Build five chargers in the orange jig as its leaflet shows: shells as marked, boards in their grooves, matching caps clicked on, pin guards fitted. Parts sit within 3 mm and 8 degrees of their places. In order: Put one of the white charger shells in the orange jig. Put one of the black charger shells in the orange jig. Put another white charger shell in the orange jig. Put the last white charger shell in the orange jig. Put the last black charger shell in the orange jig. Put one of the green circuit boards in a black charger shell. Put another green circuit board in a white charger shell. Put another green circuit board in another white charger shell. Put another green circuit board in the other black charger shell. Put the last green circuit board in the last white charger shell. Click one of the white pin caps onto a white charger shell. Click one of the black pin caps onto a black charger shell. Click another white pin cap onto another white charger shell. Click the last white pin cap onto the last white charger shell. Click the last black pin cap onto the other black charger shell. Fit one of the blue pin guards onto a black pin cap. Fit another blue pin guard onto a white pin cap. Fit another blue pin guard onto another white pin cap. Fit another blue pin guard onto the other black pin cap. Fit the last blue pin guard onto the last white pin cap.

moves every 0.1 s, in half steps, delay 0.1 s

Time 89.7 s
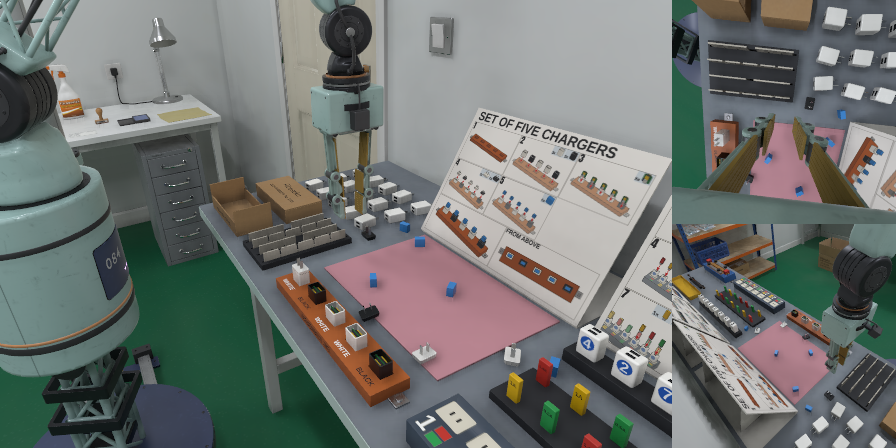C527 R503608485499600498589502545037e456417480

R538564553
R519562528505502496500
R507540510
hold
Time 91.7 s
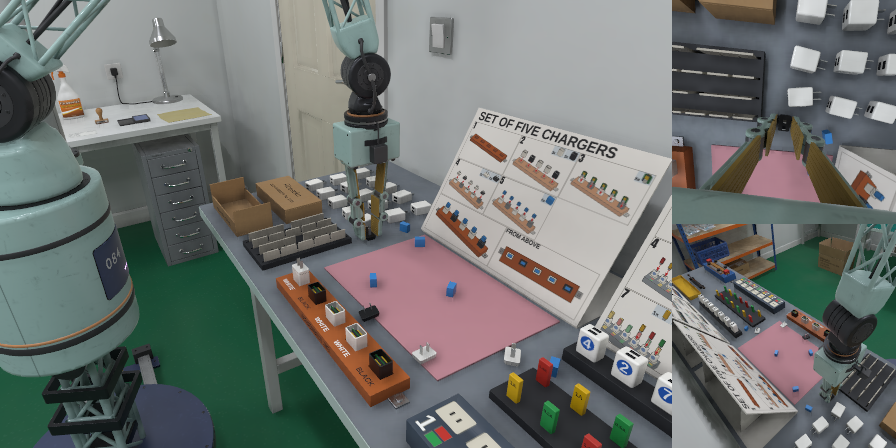C527 R512629497500600500590500544023e472434490

hold
hold
hold
R496464487
R487432470
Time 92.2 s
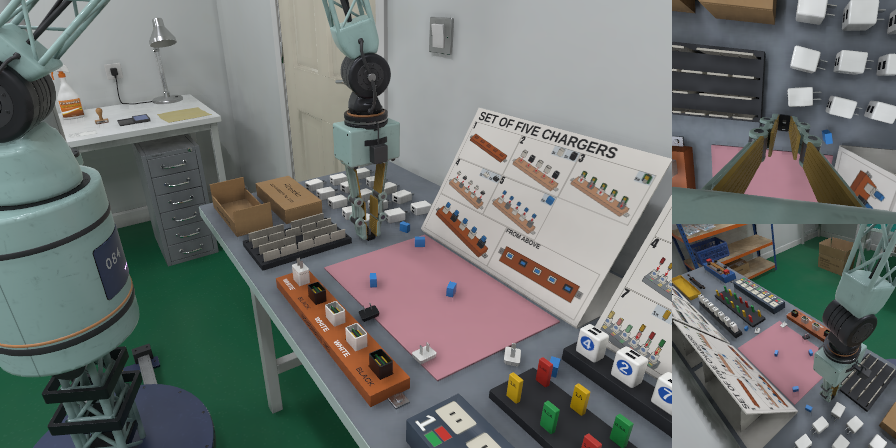C527 R511629497500600500590500544022e472434490

R472430439500498500500
R463460415
R458482398499498504500
R455490394499498502500
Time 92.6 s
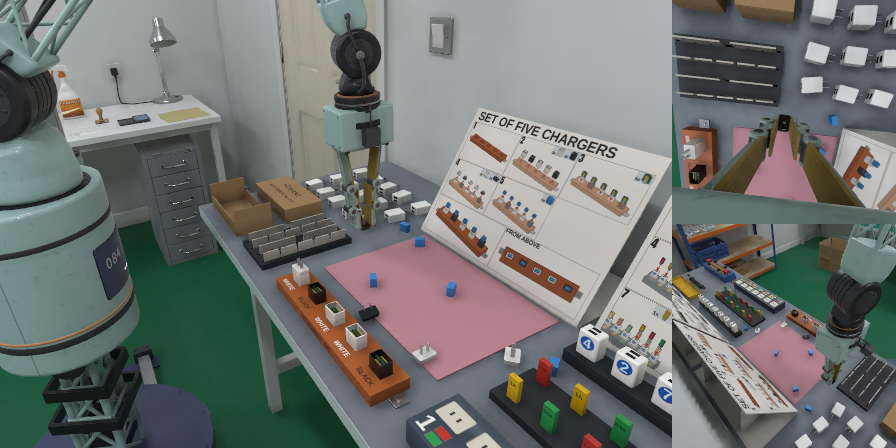C527 R507617486501600500589499545022e463423480

R455496396
R453494395497498503500
R455494394
R455496394497498503500
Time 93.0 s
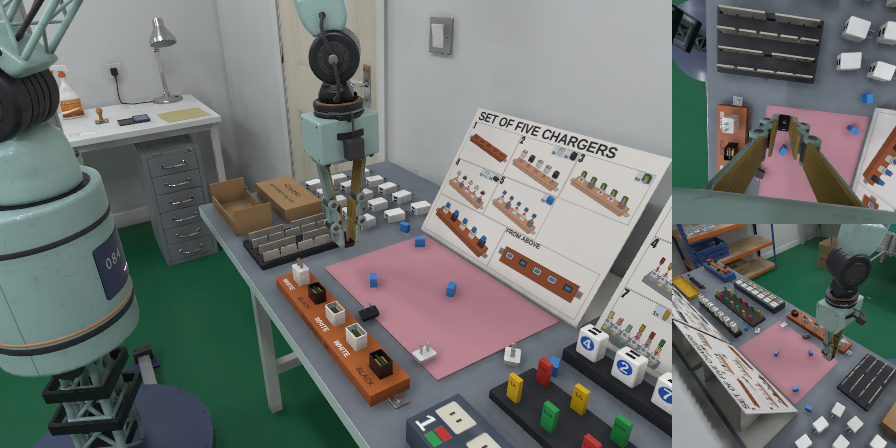C527 R498615463501600501589499546022e459419463

R453498395
R454500399
R463508415
R471516437495498504500
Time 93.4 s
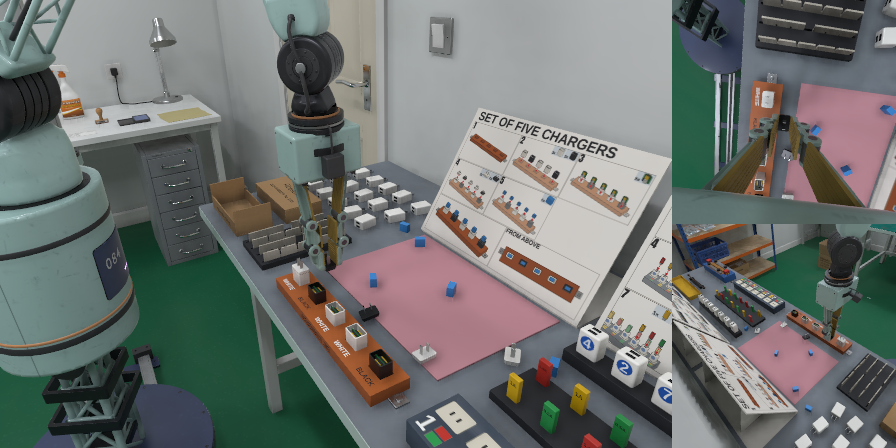C527 R489614441501600502588499547022e455417446

R484514467
R495506489496500501500
hold
hold
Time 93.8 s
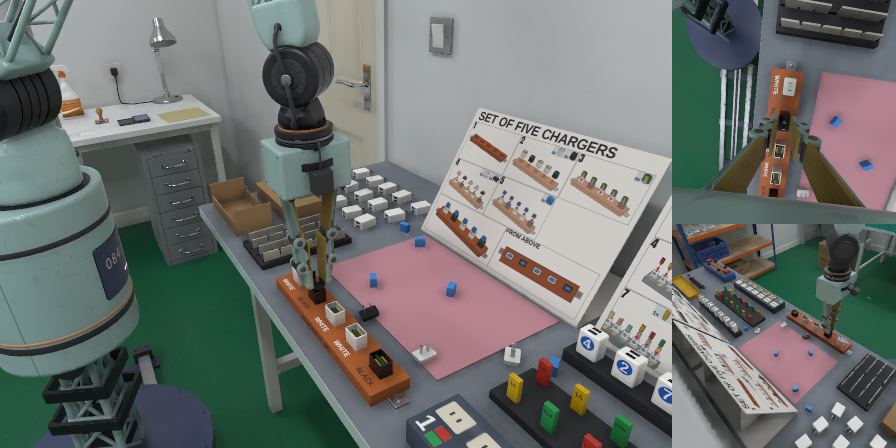C527 R485617432500600500588500548022e455418439

hold
hold
R500504500
R500506500
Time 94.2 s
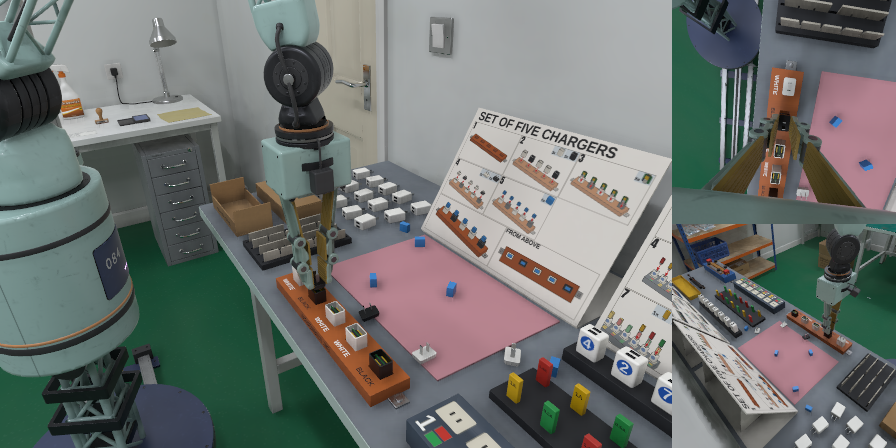C527 R485617432500600500588500548022e455418440

R500510500
R500512500
hold
hold
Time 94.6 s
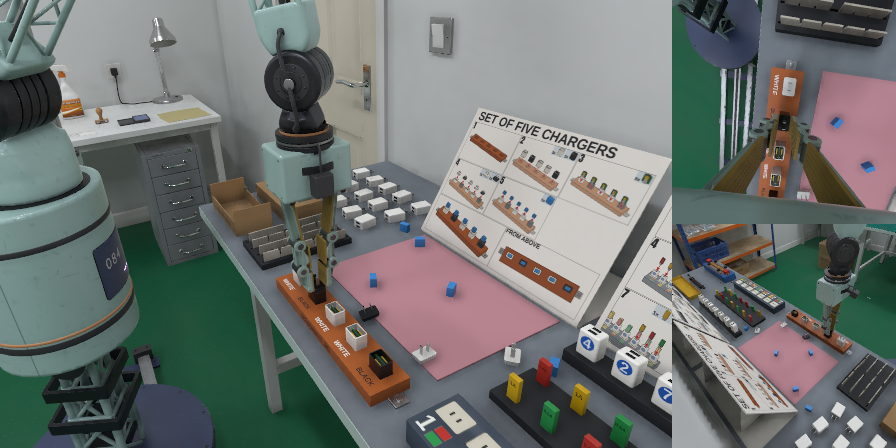C527 R485619432500600500588500548022e457420439

hold
hold
R500512500
R500520500
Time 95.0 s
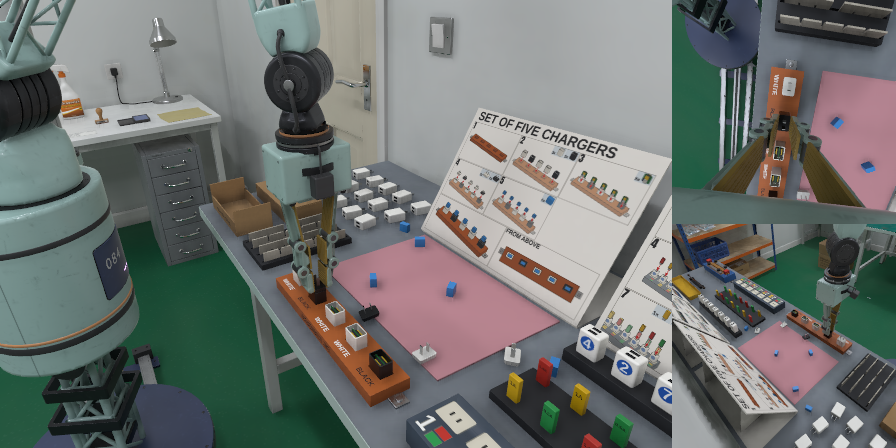C527 R485619432500600500588500548022e457420439

hold
R498518499
hold
hold
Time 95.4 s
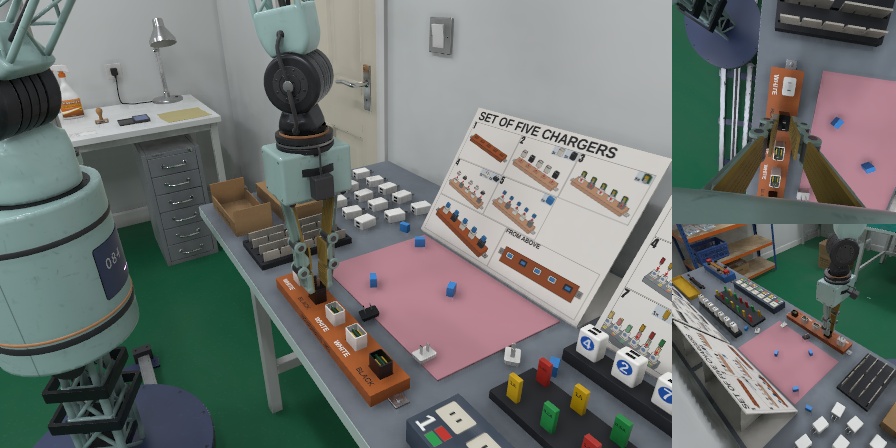C527 R485619432500600500588500548022e457420439

R500504500
R500492500
R498490501
hold
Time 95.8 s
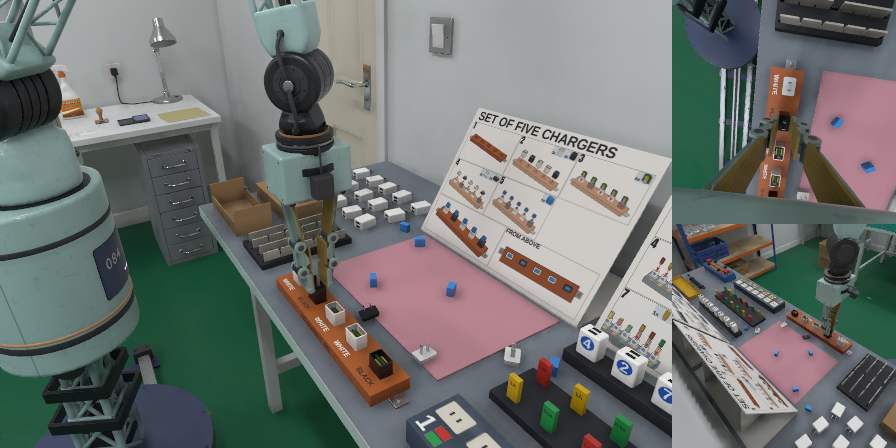C527 R485619432500600500588500548022e457420439

hold
hold
R500504500
R500508500500500500511
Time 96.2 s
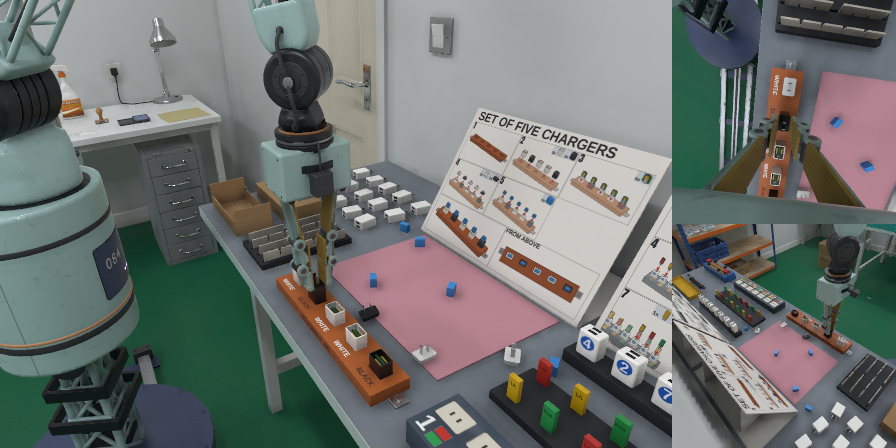C527 R485618432500600500588500548022e456419440

hold
R499502498
hold
hold
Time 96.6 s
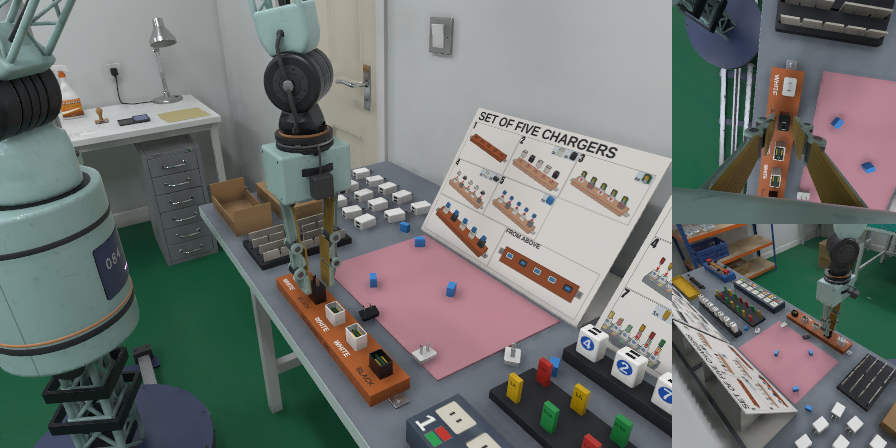C527 R485619432500600500588500548033e457420439

hold
R508462498500508500500
R519428493500516500504
R543422477500522500500
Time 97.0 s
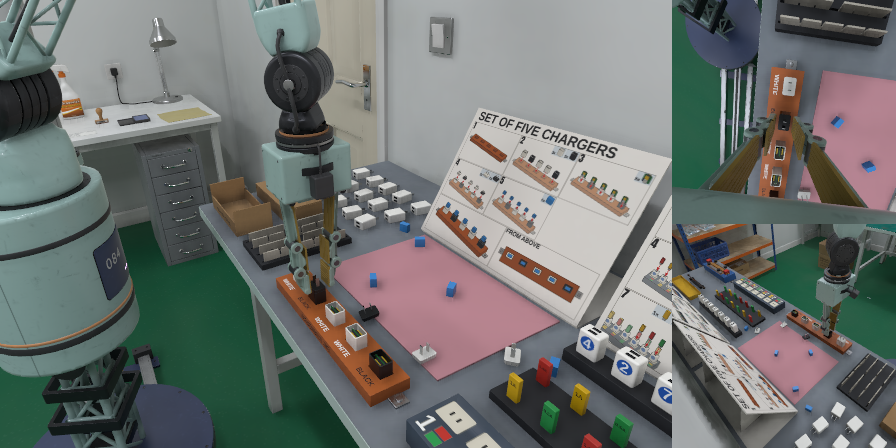C527 R486617432500600500589500546033e455418440

R574450462501526502500
R595480454501528502500
R601498452500528500500
R604510449499530498500
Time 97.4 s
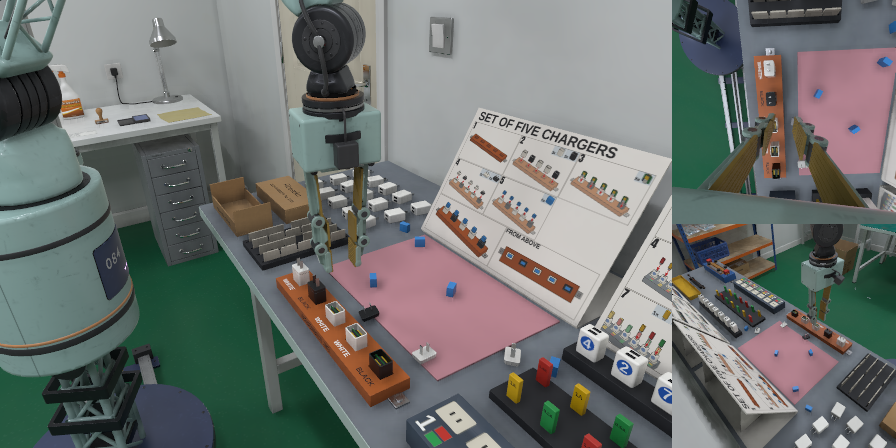C527 R499604425499600500596501529037e450414439

R603512447499530498500
R601512448499528496500
R602514450497528497500
R602512450497528497500
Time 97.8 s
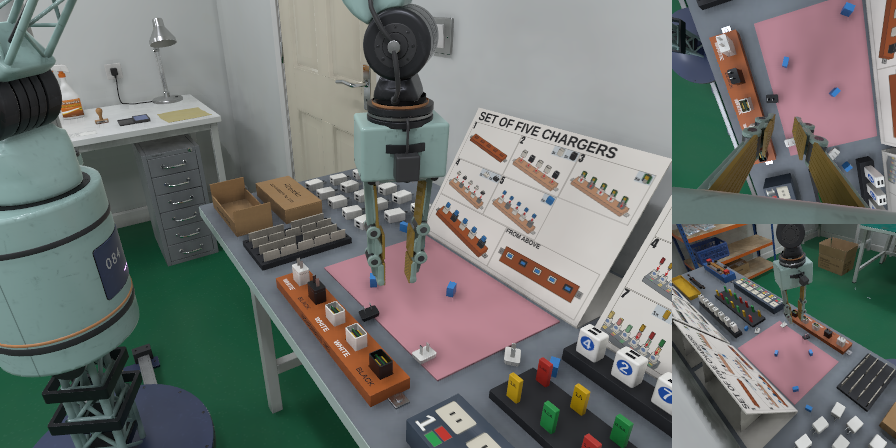C527 R521606415498600501600502508037e459424433

R604512449496528495500
R604512449498528494500
R602516450498528494500
R596532451496528495500
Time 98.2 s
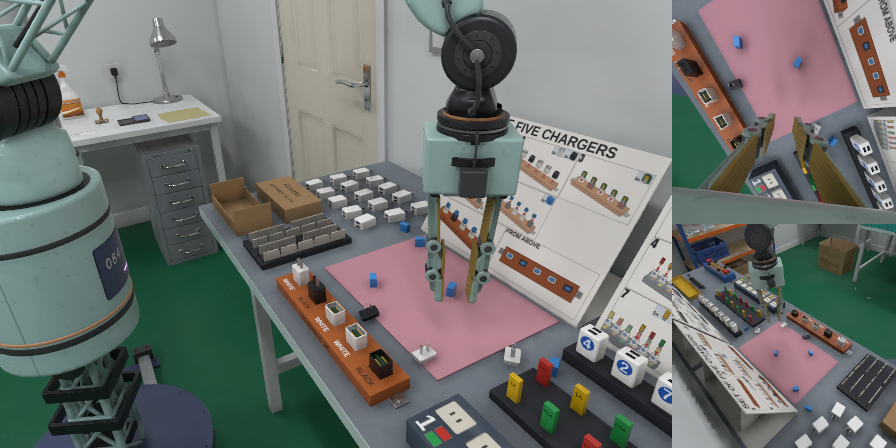C527 R543608404498600501599502486037e470436428

R586548458496528495500
R559562473498524494500
R529564485498518494500
R511542495
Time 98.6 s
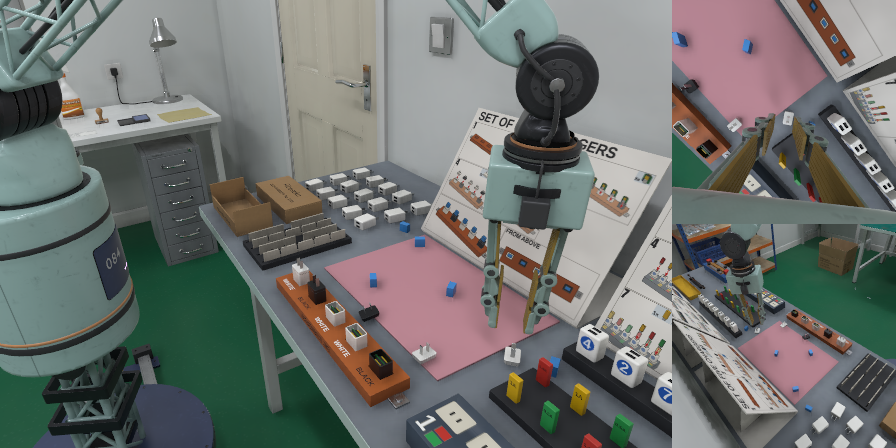C527 R560617396497600501594503467037e480452422

hold
hold
R498516501496500495500
R501534502496500495500
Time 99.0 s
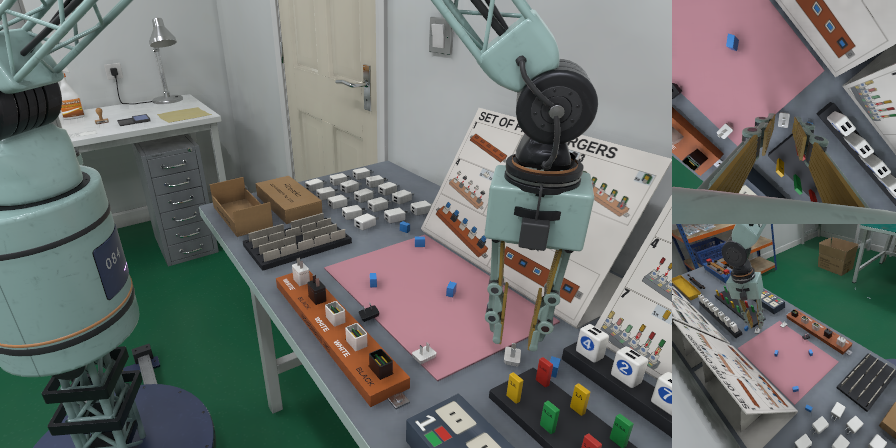C527 R561622395499600501593501464037e482455422

R499536502
R498528501
R500514500
hold
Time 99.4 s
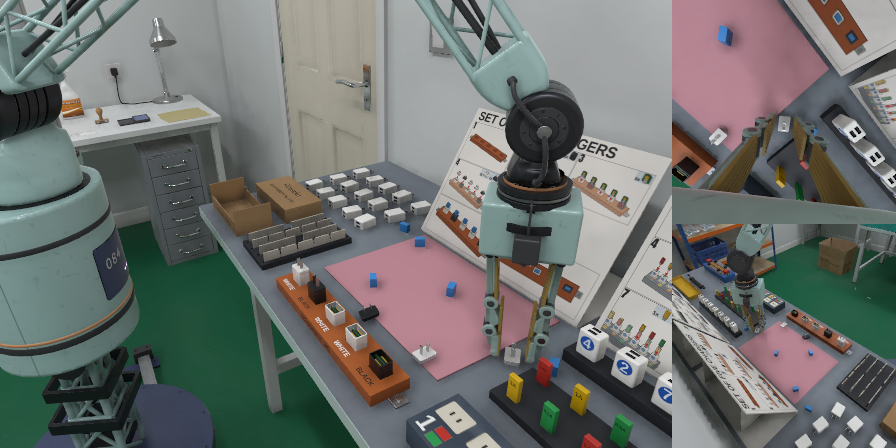C527 R561629395501600499593499463037e484458422

hold
R500498500500500500463
R500500500
hold
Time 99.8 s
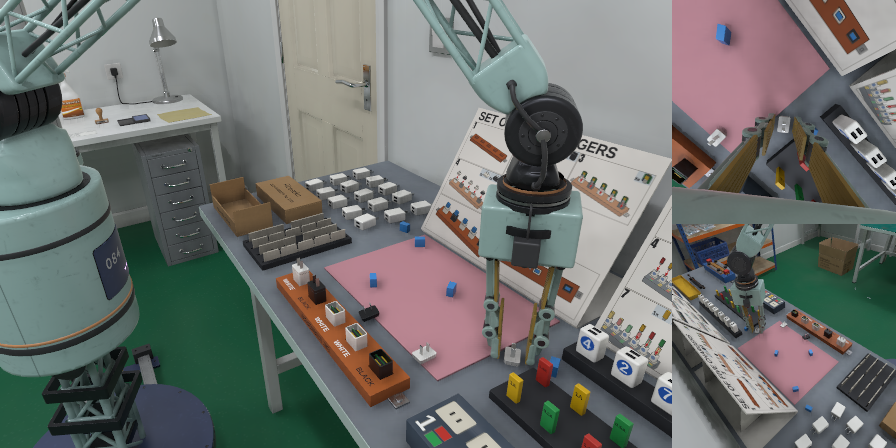C527 R561629396501600499593498464037e484458422

hold
hold
hold
hold
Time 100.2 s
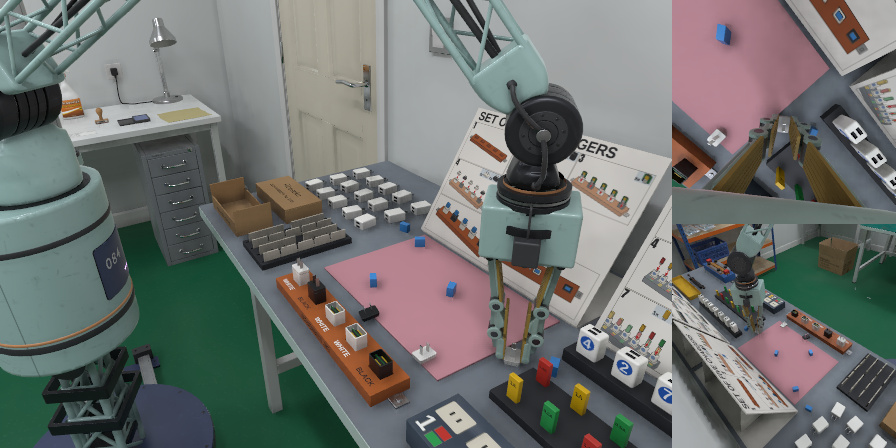C527 R561629395501600499593498464022e484458422

hold
R481470506500488500500
R456444515499478498500
R426442526499470498500
R405468532501466502500
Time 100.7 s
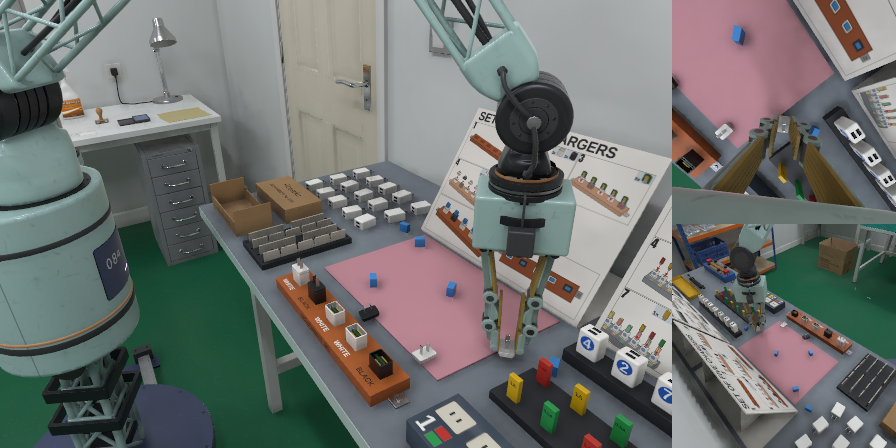C527 R557623397503600499596497471022e480451423

R395484535501464504500
R392486536502464506500
R392490538502462506500
R392490538502462506500
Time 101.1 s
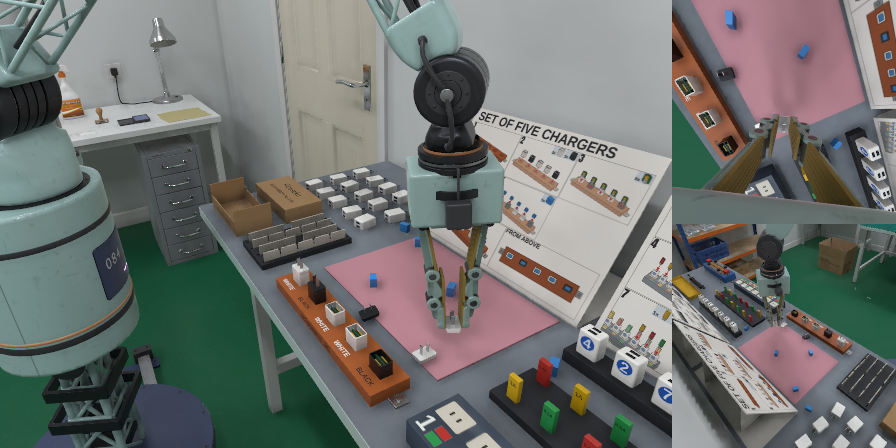C527 R536618404505600498600495497022e469436426

R392488536502462506500
R394490535502464506500
R394492535504464505500
R395494535503464503500
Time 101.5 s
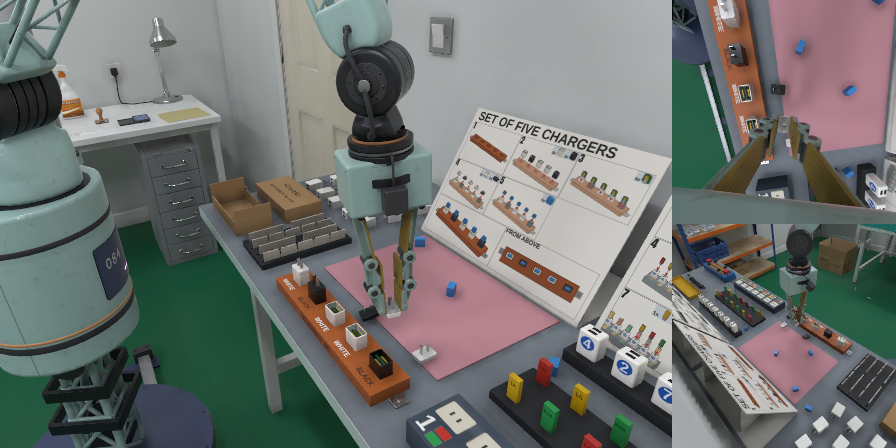C527 R513615411505600499597495525022e459425429

R412504528501470504500
R435514521502478506500
R466514512502488506500
hold
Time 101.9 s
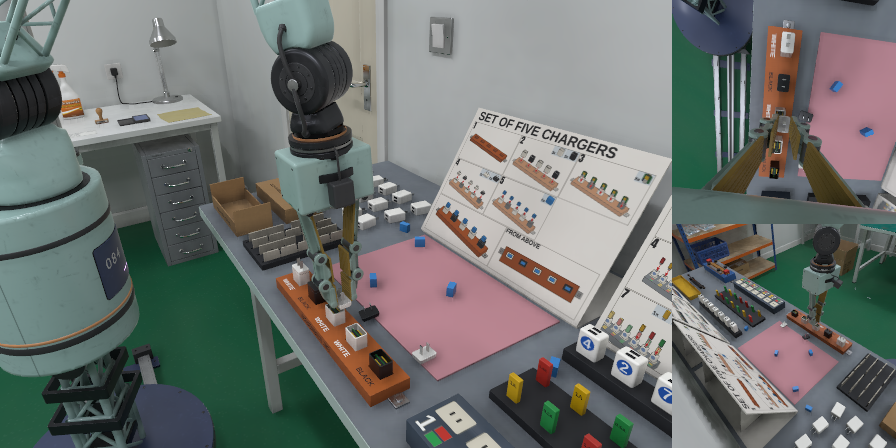C527 R494616417505600500589495546022e454420429

R500500500
hold
hold
hold
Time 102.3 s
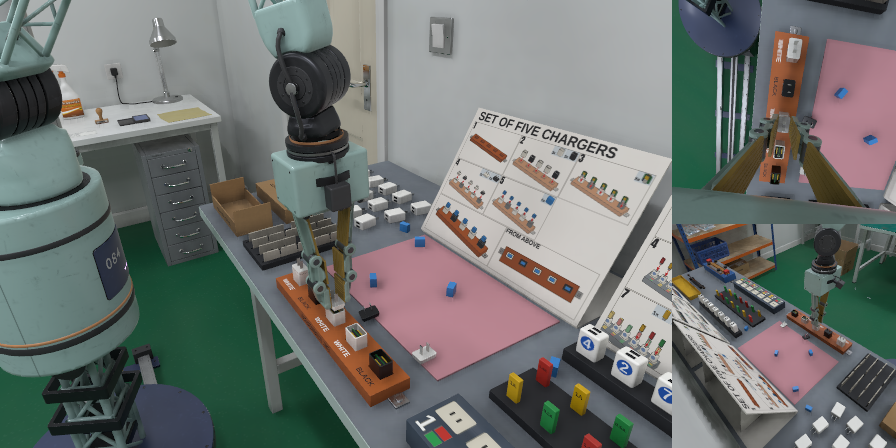C527 R493616417503600501588497548022e454420429

R500502500499500502500
R500506500
R500510500
R498512501
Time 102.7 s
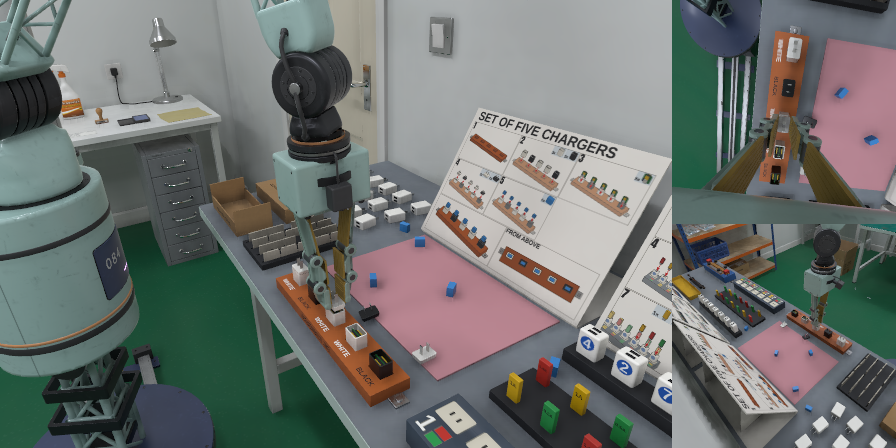C527 R493617417502600501588498548022e455421429

R498508501
R500504500
hold
hold
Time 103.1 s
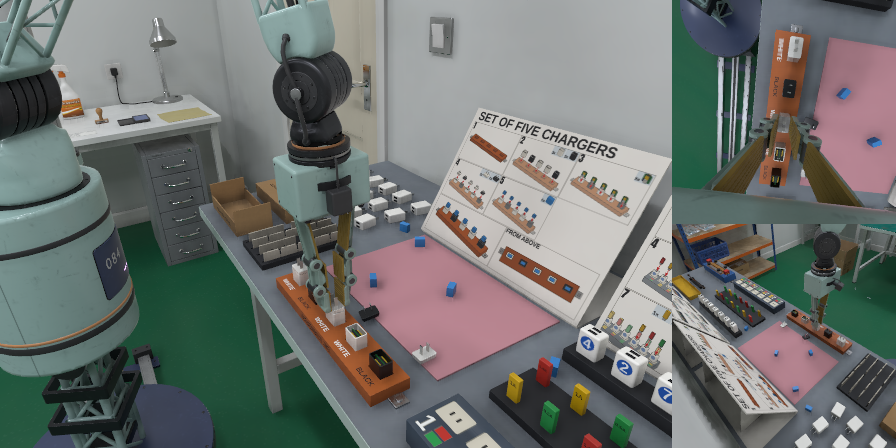C527 R493618417502600500588498548022e456422429

R500512500
R500518500
R500518500
hold
